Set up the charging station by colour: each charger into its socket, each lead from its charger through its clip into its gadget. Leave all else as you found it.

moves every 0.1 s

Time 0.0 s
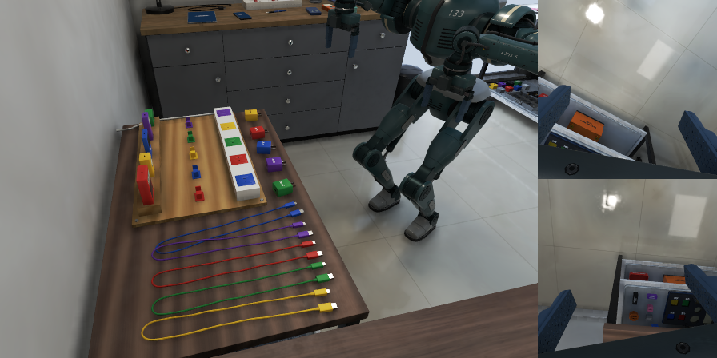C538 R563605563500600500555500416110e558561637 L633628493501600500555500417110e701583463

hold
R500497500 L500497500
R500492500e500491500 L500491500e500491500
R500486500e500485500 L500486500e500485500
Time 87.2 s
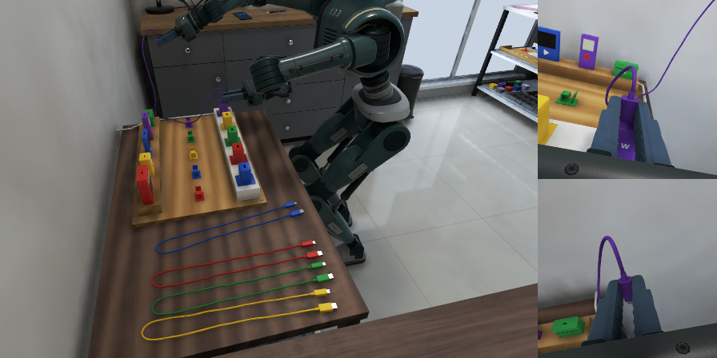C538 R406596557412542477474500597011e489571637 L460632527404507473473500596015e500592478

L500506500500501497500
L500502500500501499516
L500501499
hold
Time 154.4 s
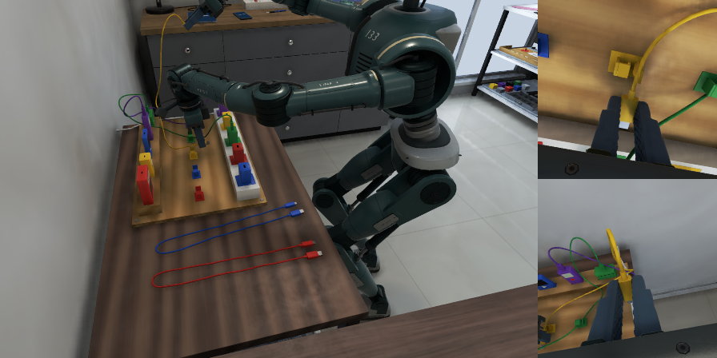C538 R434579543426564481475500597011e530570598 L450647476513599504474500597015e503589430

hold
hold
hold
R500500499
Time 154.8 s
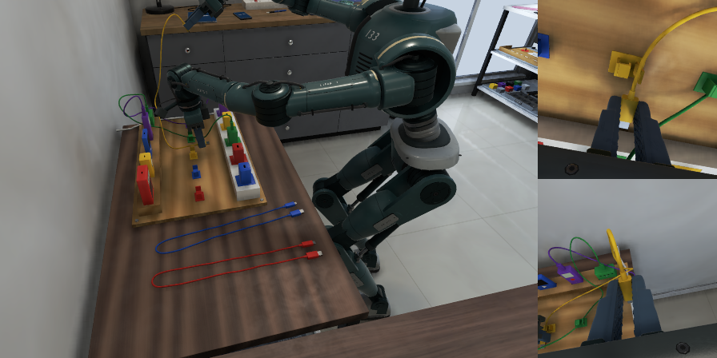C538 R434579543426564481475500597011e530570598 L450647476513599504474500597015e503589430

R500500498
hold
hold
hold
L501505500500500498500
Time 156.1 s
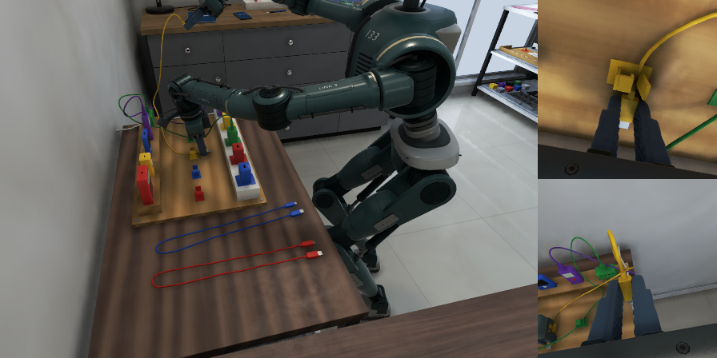C538 R434579542426564481475500597011e530570598 L451654476515599503475501597015e504592432

L502500494
L502500492
L502499492
L501498496
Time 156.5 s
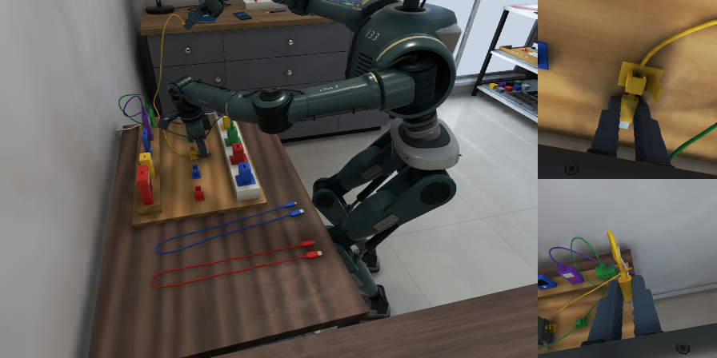C538 R434579542426564481475500597011e530570598 L452654473515599503475501597015e504593428

L501496499
L502493502
L503492502
L502495501
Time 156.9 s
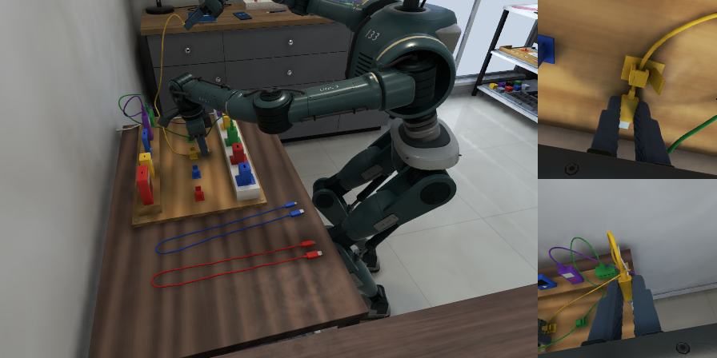C538 R434579542426564481475500597011e530570598 L453651473515599503475501597015e504592427

L501498501
hold
R500500500
R500501499 L500498500
R497503495499500502500 L501492501e499492497
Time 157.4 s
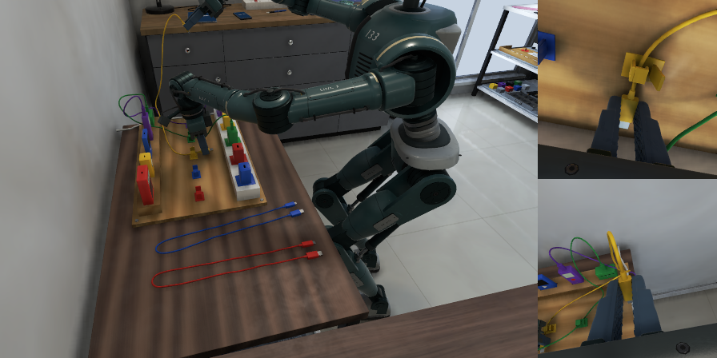C538 R434579542426564481475500597011e530570598 L453651473516599503475501597015e504592427

R495505490499500503500 L501484502500500501500
R493507486499500503500 L501477503499500506500
R492506483499500504500 L501472503497500512500
R491508483499500504500 L502473502496500516500
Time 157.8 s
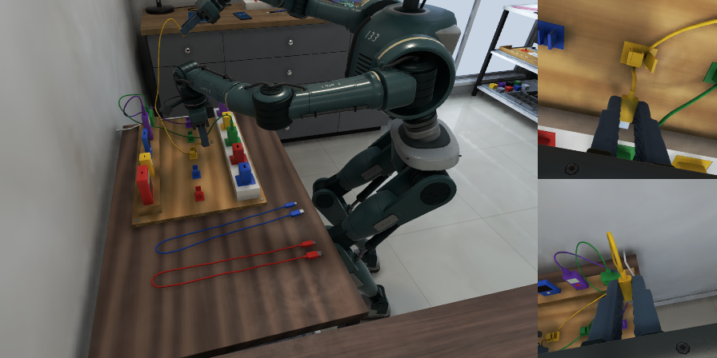C538 R432581538424561480474500597011e527573595 L454645474511599502475501597015e504587423

R491509484499500504500e494501492 L503475502496500518500
R491508484499500503500e494502491 L503475503495500519500
R491507483499500504500 L503474504495500519500
R491508483499500504500 L503475506495500519500
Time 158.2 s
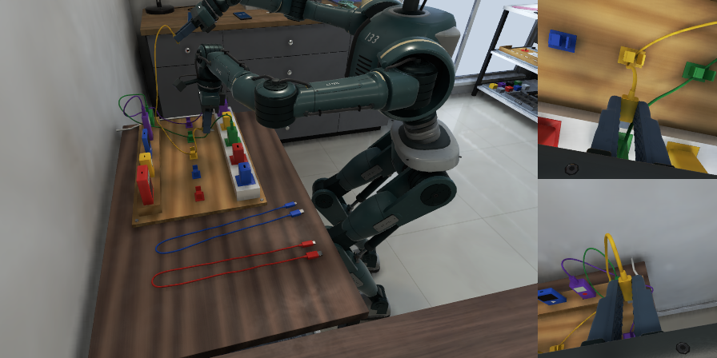C538 R428585531421557479475500597011e525574591 L455634476484599495475501597015e505581416

R491509484499500504500 L503476507496500519500
R492508483499500503500 L504478510496500519500e500485500
R491508483499500503500 L504479512495500519500e499485505
R491508483500500504500 L505481516495500519500e498486511
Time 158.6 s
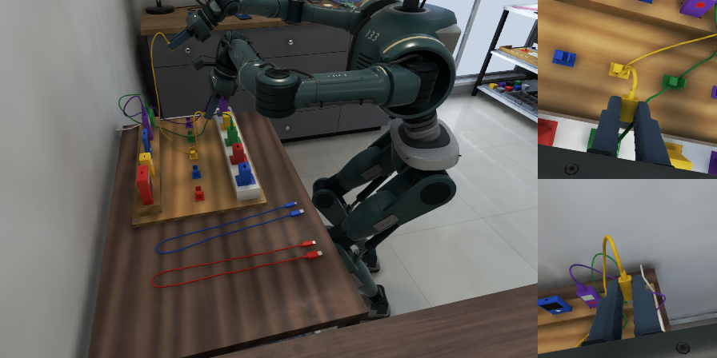C538 R424588522418552478474500597011e522576587 L456623480455588488474500597015e505575416

R491510484500500504500 L505484518495500518500
R491508484499500504500 L505486520495500518500
R492507483499500504500 L506488522495500519500
R491508484499500503500 L506492523495500520500
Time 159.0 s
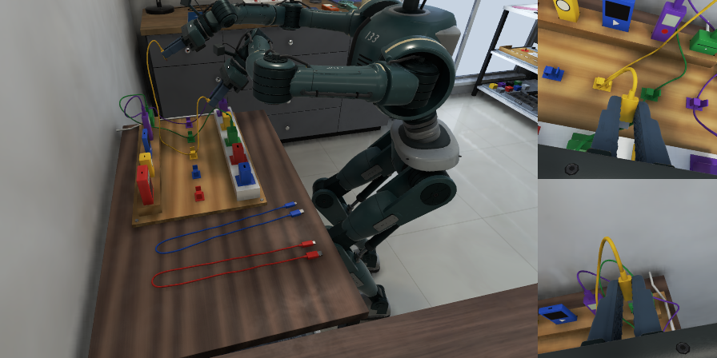C538 R421592515415547478475500597011e519579581 L458617488433572481474501597015e503572424

R491508484499500503500 L506495524496500519500
R493507487499500504500 L507498524496500519500
R495505490499500504500 L509502523495501519500
R497502494 L510508521495501519500
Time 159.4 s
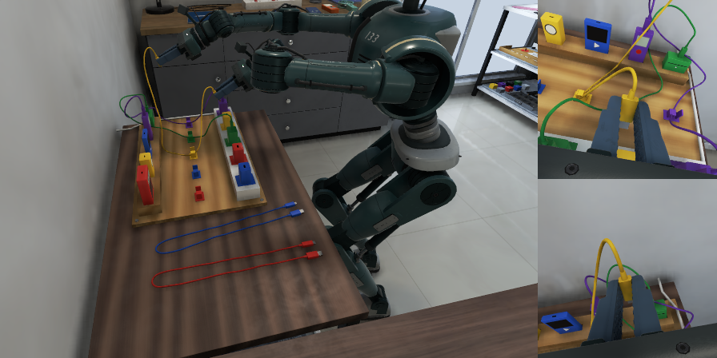C538 R418595510412543477474500597011e517582577 L461616498416549478474500597015e503572437

R499501498 L510513517495500519500
L509518511496500519500
L509521507495500519500
L507519504495500519500
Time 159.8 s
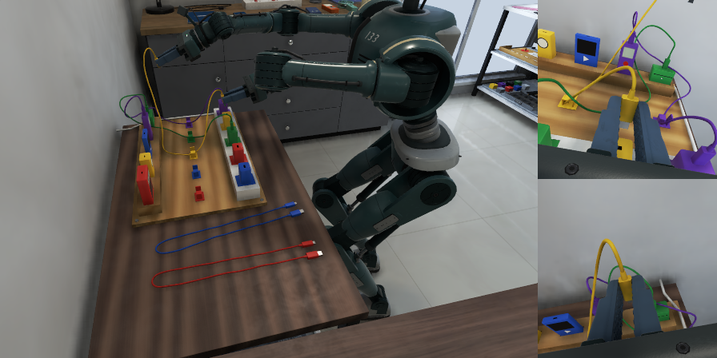C538 R417595509412542477474500597011e517582576 L465623503406522475474500597015e504579450

L505514502496500517500
L503508501498500511500
hold
hold
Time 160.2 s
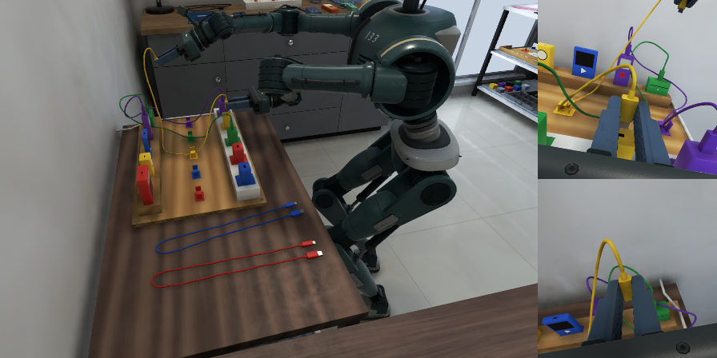C538 R417595509412542477474500597011e517582576 L466627504403505475475500597015e505584456

hold
hold
L500500499
R500500501
L500500499
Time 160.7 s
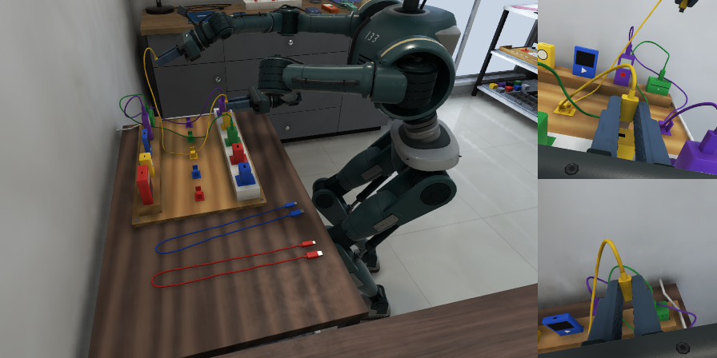C538 R417595509412542477474500597011e517582576 L466627504403505475474500597015e505584456

hold
hold
L499504499
L499508499499499499500
L500508500
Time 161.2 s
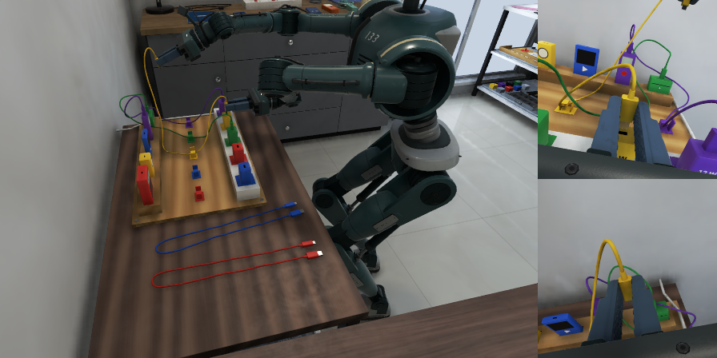C538 R417595509412542477474500597011e517582576 L466628503403505474474500597015e505585456

L500506501
L500507500
L500507499501500499500
L500506500
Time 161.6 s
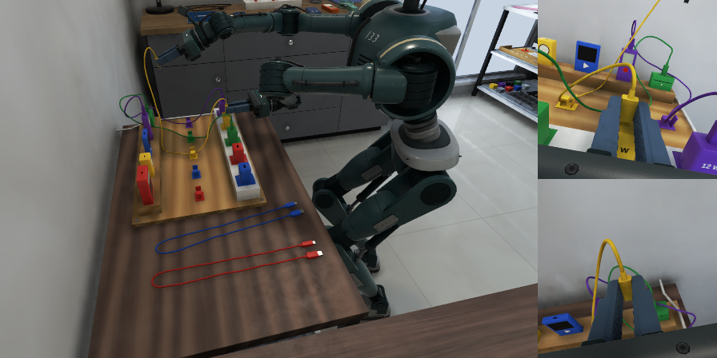C538 R417595509412542477474500597011e517582576 L466630503404505474474500596015e506586457

hold
hold
L500507500
L499511500
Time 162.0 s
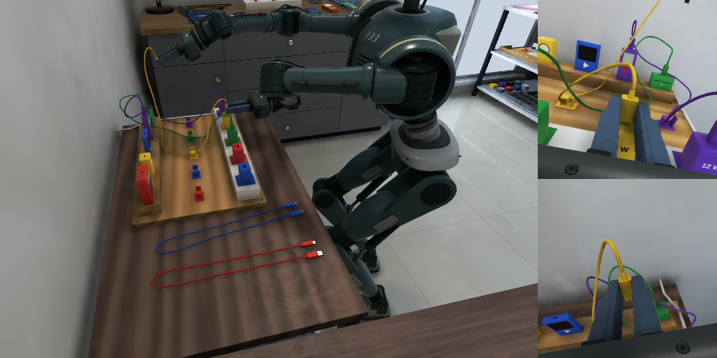C538 R418595509412542477474500597011e517582576 L466630503404505474473500596015e506587457

L499513499500500496500
L499515499500501495500
L499515499
L499511499500500496500
hold
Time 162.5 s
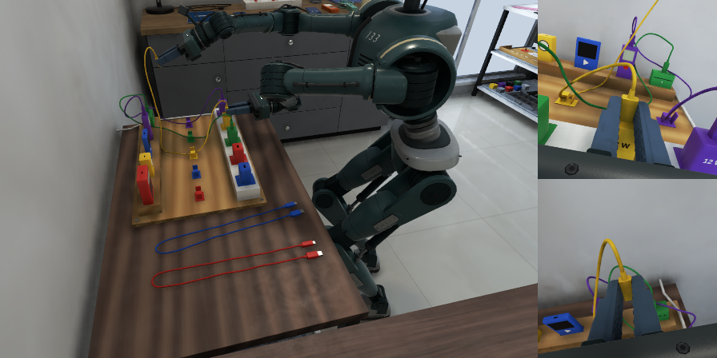C538 R418595509412542477474500597011e517582576 L466632503404506474474500597015e506588457

hold
hold
L499506499500500498500
L499502499499500499516
hold
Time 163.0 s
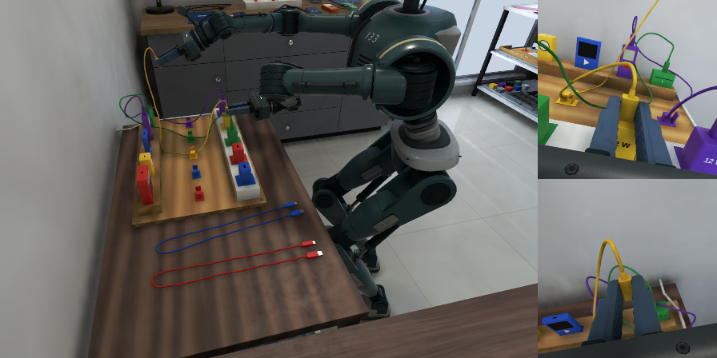C538 R417596509412542477474500597011e517582576 L466632503404506474474501596021e506588457

L499501499500500500500
L500499500
L502497501500500499497
L510488503500502495500
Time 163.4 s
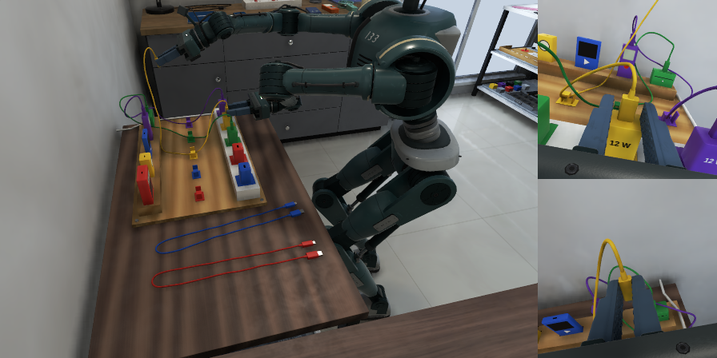C538 R417595509412542477474500597011e517582576 L467632504404507474474501597028e506588457

L518476504501503490500e496473493
L517462503501504488500
L511454499501504488500e496455481
L505457483501504488500e499445472
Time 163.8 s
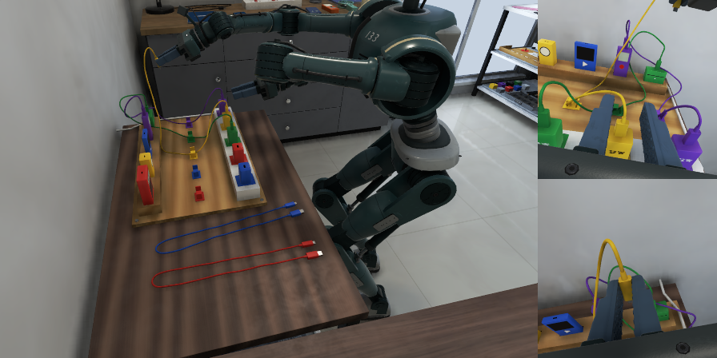C538 R417595509412542477474500597011e517582576 L473615504405524480480503598028e504574451

L504466468501504488500e504438462
L504479456500503487500e507449451
L504489450500503487500e508468440
L503493447501503488500e511481431
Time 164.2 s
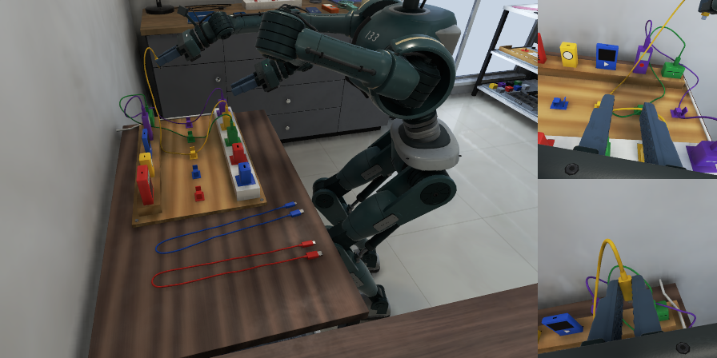C538 R417595509412542477474500597011e517582576 L475607485410541486486505599028e507553431

L503494446501503488500
L502494446501503487500
L503493447501503487500
L503493447501504488500e539507427
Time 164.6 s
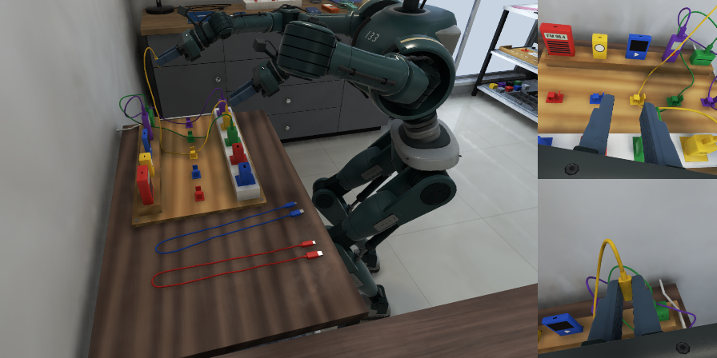C538 R417595509412542477474500597011e517582576 L476605465417555490492505600028e517550400

L503493447501504488500e546512431
L503494446501503488500e550517439
L503494447500503488500
L503493446500504488500
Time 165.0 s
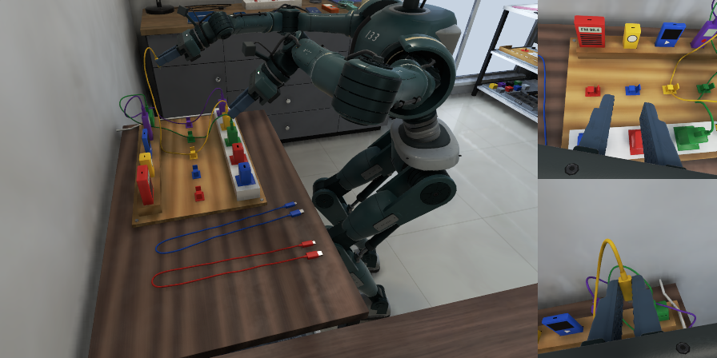C538 R417595509412542477474500597011e517582576 L478602441429570497499504600028e538556374

L503493446501504488500
L503493446501503488500
L503494448500503487500
L503495457500504487500
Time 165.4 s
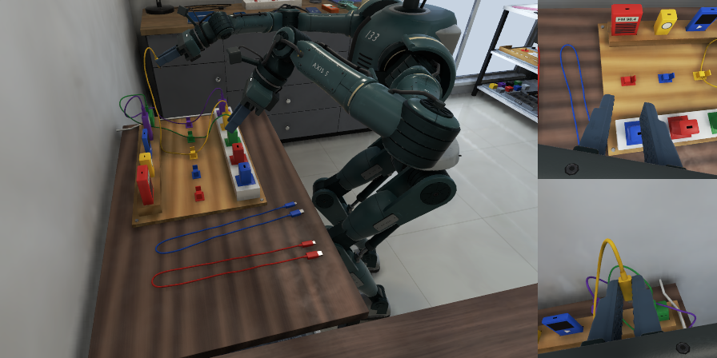C538 R417595509412542477474500597011e517582576 L480599419443582502505501600028e557567362

L502496468500504488500
L501498482500502493500
hold
hold
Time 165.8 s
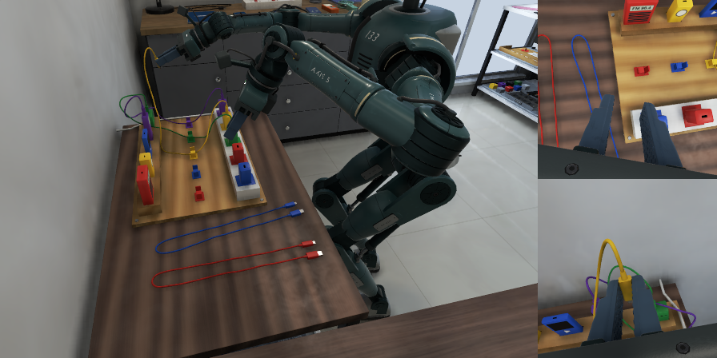C538 R417595509412542477474500597011e517582576 L481598413450587504508500600028e560570361

L500500500499500500500
hold
B500501501
B502505511
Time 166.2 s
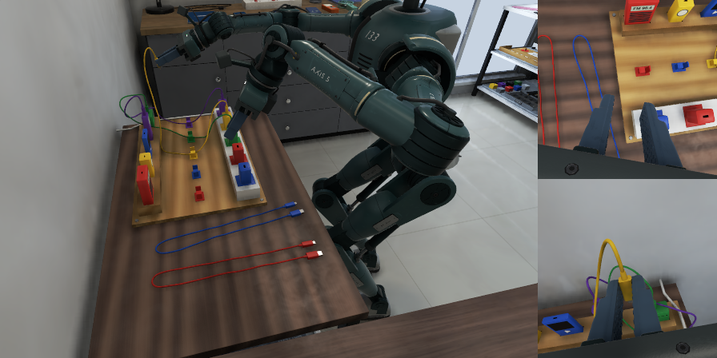C538 R417595509412542477474500597011e517582576 L481598412450587503508501600028e560569361

B505512528
B508520545
B509523552
B508521547
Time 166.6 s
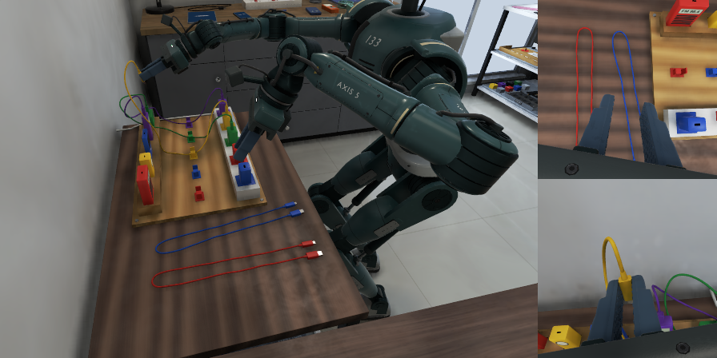C538 R413596478416542466462500593011e505582560 L488598390450587497495500600028e572569351

B506514532
hold
hold
hold
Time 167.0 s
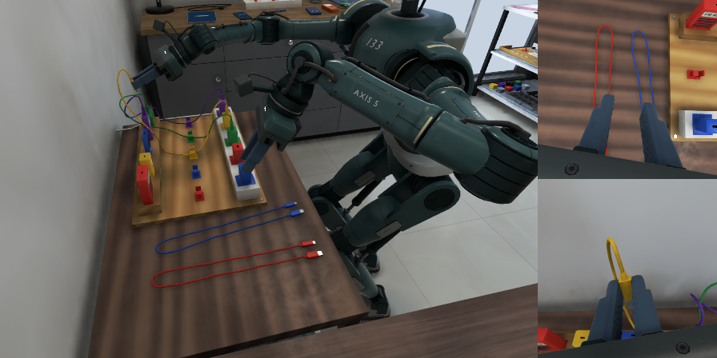C538 R412595469417542463459500591011e499582551 L491598384450587495491501600028e578570346

hold
hold
hold
hold
R506508488499502502500
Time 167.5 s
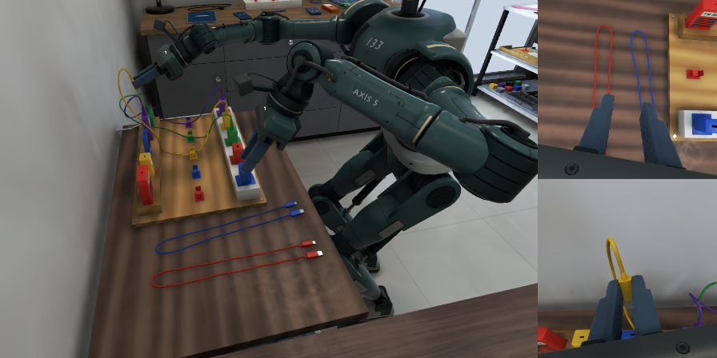C538 R412595469417542463459500591011e499582551 L491598384450587495491501600028e578569346

R511517475499504504500
R516524466498504506500
R517526463498504506500
R517529462498505506500
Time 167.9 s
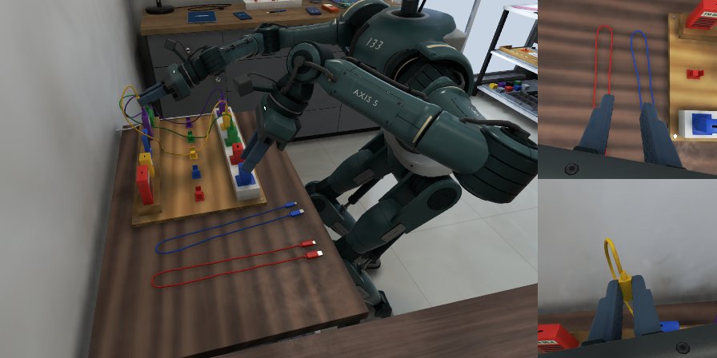C538 R418604457413535466464500593011e499590543 L491598384450587495491501600028e578569346

R515530462498505505500
R509535466498504505500
R501538473498504506500
R494535483498505506500
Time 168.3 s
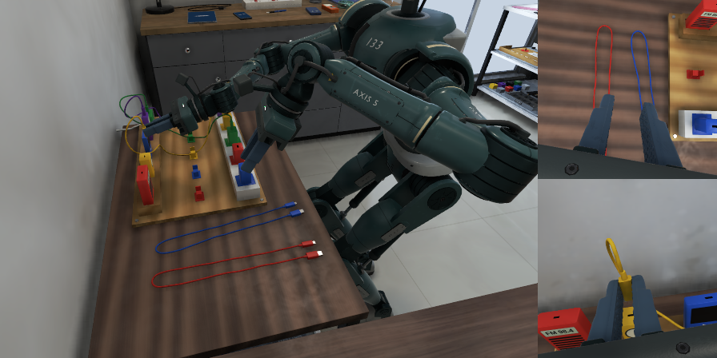C538 R422618443408527471470500595011e502600528 L491598384450587495491501600028e578569346

R491527492499504505500
R493515498499502503500
R497505500500501501500
hold
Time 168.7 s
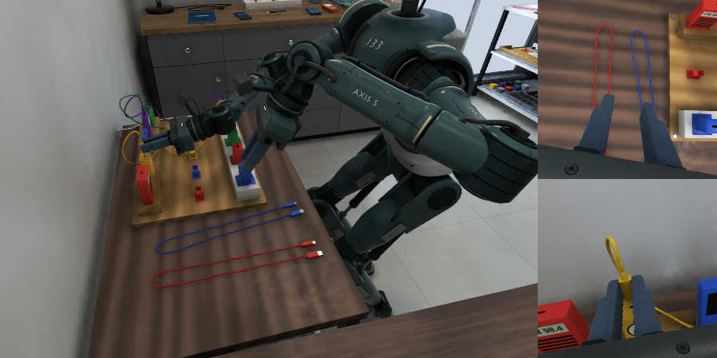C538 R419626440406522475474500597011e504604521 L491598384450587495491501600028e578569346

hold
R500500500
hold
R499502500
R498506500499500501500
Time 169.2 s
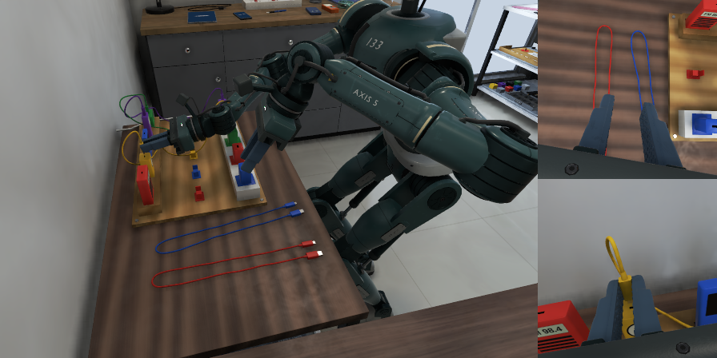C538 R419626440406522475474500597011e504604521 L491598384450587495491501600028e578569346

R498509500
R499508500
R500506500
R500506500500500499500
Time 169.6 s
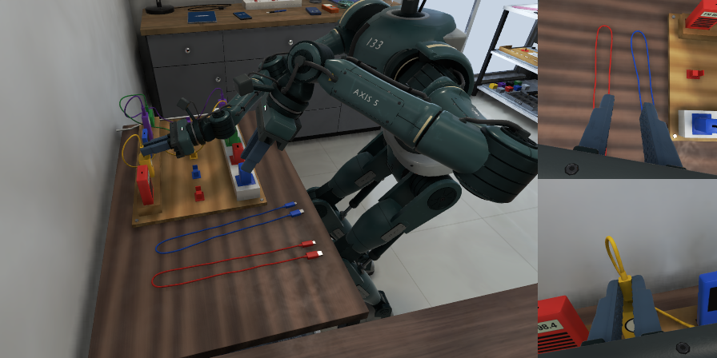C538 R419628440405521475474500597011e505606520 L491598384450587495491501600028e578569346

hold
R500505500
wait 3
R500508499500500498500
R501511499
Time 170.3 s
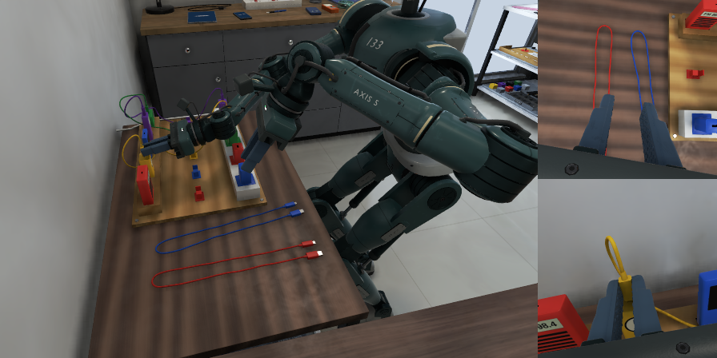C538 R419629440405521475474501597011e505606520 L491598384450587495491501600028e578569346

R501513500500500497500
R499515501501499496500
R499516501501499495500
R499518500501500494500
